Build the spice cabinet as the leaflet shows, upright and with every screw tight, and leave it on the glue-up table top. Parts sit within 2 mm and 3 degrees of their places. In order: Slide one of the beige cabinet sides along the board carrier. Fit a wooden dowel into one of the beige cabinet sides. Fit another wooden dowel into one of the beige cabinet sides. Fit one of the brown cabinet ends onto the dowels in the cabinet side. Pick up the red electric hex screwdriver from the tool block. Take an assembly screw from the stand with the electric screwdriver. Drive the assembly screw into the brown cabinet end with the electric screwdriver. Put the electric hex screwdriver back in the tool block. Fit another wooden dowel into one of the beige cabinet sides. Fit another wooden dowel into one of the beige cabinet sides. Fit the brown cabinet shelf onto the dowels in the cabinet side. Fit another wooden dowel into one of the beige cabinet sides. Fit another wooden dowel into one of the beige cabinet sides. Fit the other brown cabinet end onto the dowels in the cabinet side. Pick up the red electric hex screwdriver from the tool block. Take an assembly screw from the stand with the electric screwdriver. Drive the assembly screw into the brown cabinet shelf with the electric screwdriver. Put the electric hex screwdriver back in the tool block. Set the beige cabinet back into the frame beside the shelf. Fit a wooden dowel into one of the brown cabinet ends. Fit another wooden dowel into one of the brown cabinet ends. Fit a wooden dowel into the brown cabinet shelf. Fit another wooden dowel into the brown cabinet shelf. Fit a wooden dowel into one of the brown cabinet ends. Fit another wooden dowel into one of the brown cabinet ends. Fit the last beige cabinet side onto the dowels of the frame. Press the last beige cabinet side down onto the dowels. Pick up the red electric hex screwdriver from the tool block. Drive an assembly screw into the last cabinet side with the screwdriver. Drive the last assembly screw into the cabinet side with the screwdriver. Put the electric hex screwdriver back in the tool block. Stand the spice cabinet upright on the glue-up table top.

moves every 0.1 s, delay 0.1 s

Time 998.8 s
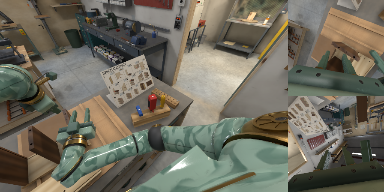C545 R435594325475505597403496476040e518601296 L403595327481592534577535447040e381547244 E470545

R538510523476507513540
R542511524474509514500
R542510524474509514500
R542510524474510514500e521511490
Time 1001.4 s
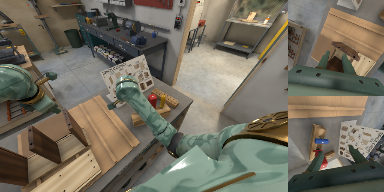C545 R482606352491582557423458548080e538607298 L403594327481592534577535447040e381547244 E470545

Re528480539
R501499500e528473541
Re527466543
Re524460542
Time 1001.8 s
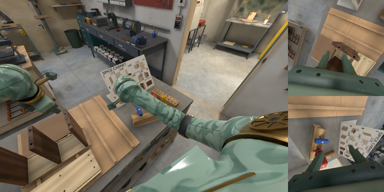C545 R482606352491581558423458547080e550596315 L403594327481592534577535447040e381547244 E470545

R501500500499500500500e520456539
Re516453535
Re512451531
R500499500499500501500e508451526
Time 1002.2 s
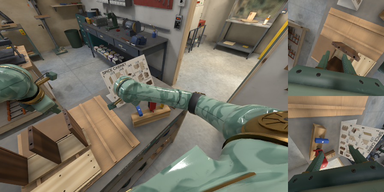C545 R482606352492581558422458547080e557577330 L402595327481592534577535447040e381547244 E470545

Re504450522
R500499499e501448519
R500499499499500500500e497449515
Re493450511
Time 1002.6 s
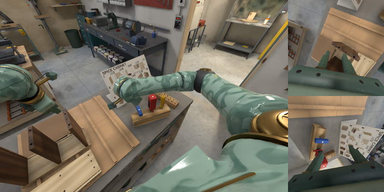C545 R482606352491581557423458547080e558556338 L403595327481592534577535447040e381547244 E470545

Re490454507
Re494468504
R501499499
hold
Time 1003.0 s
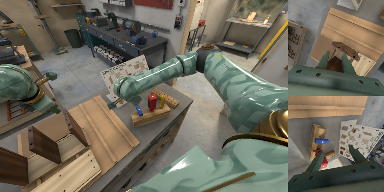C545 R482606352491582557422459548080e555542340 L403594327481592533577535447040e381547244 E470545

hold
hold
R518503509490509502500
R535507517480517504500
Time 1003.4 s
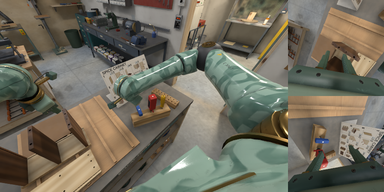C545 R483606352492583556423459549080e558542340 L403594327481592534577535447040e381547244 E470545

R544508521476520505500
R544507521476520504500
R541506520476521503500
R538505518478520502500
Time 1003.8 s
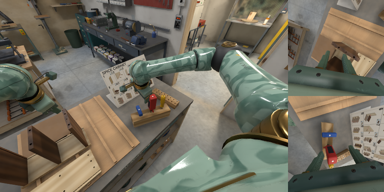C545 R501609361499597525444478580080e574542337 L402594327481592534577535447040e381547244 E470545

R532504515482517501500
R524503511486512501500
R512501506493506500500
R504500502498502500500
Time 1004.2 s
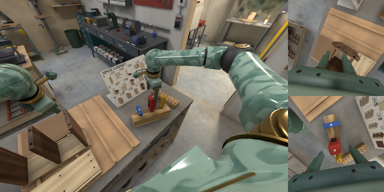C545 R513611367499600501464499593080e578543336 L402594327481592534577535447040e381547244 E470545

hold
hold
hold
hold
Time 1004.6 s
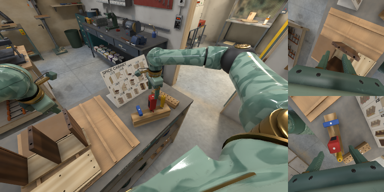C545 R513611368500600500465500594080e578543336 L403594327481592534577535447040e381547244 E470545

hold
hold
R500505498
R500512496501499500500
R500520496502499500500
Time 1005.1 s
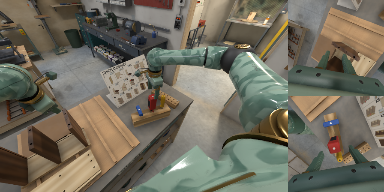C545 R513613367500600500464500593080e578544336 L403594327481592534577535447040e381547244 E470545

R500524497
R500527498501499500500
R501526499
R501521499
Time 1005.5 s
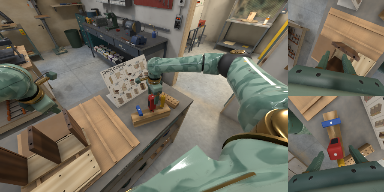C545 R513623366500600502463498593080e577549335 L403594327481592534577535447040e381547244 E470545

R501515500
R500507500
hold
hold
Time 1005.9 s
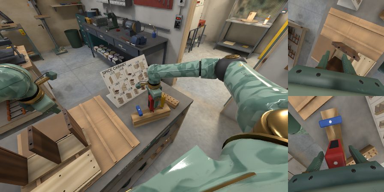C545 R513629366500600502463498593080e577551335 L403594327481592534577535447040e381547244 E470545

R500500499500500500460
R500500499500500500460
R500500500500500500460
R501499500500500500460
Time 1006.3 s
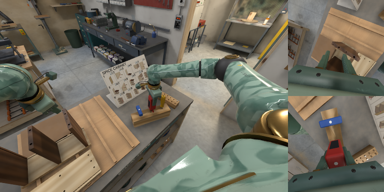C545 R513629366500600502463498593042e576551335 L403594327481592534577535447040e381547244 E470545

hold
hold
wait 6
R501490500
R501480500
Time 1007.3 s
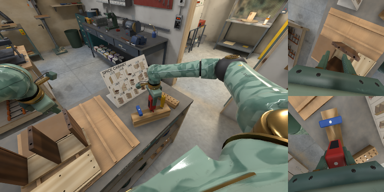C545 R513629366499600502463498593042e577551335 L403594327481592534577535447040e381547244 E470545

R500468499
R500459500
R497455504e502478501
R493458511500501500500e494479503
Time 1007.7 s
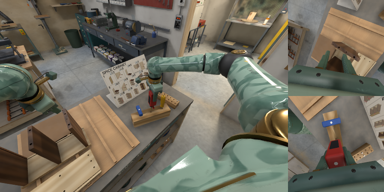C545 R513617366500600502463498593042e579546335 L403594327481592534577535447040e381547244 E470545

R486464526500502500500e479484507
R485473539500503500500e471491508
R503483543500503500500e481496505
R524489542501504500500e496498501
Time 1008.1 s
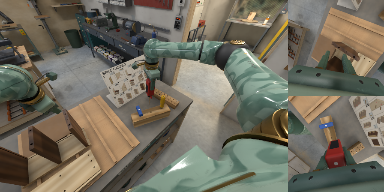C545 R509603377500600502465499594042e571540338 L402595328481592534577535447040e381547244 E470545

R542494535501504500500e508500499
R551497529501504500500e515501497
R554502523501504500500
R554505519501504500500
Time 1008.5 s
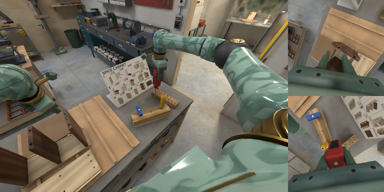C545 R526601393500600502471498596042e575540337 L402595327481592534577535447040e381547244 E470545

R555508512500504499500
R555510507500504499500
R556513501500504499500
R553515497500504499500
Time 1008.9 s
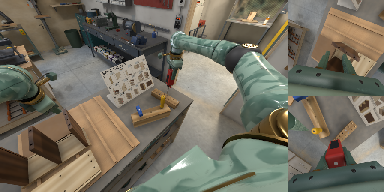C545 R550605398501600502477499597042e585543332 L402595327481592534577535447040e381548244 E470545

R543512495500503499500
R530508496500502500500
R515503498500501500500
R505500499
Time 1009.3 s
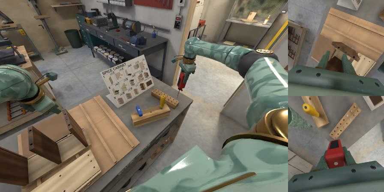C545 R566611397501600501481499598042e592545329 L402595327481592534577535447040e381548244 E470545

hold
hold
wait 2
R499498499
hold
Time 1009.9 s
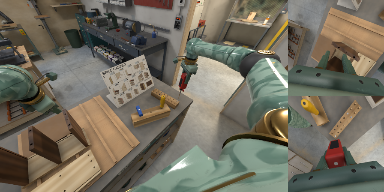C545 R567611397501600501481499598042e592545329 L402595327481592533577535447040e381547244 E470545

R499499499
hold
hold
hold
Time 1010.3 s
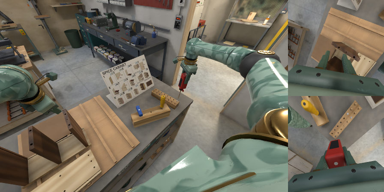C545 R566611397501600501481499598042e592545329 L402595327481592534577535447040e381547244 E470545

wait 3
R500501499
R499505498
R498509498
R498511498500500499500
R499509498
